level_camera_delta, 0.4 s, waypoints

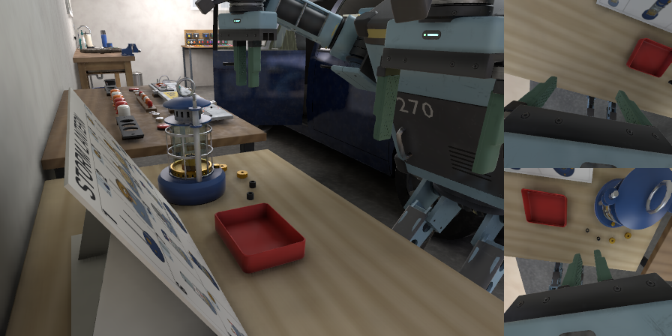R -9 92 710, 1 100 -1, -70 1 71, 24. L 185 111 359, 0 100 0, -48 0 88, 110. Base. Camera 349, 0 36 93, 100 0 0

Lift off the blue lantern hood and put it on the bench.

R425457521501526501500 L500500500
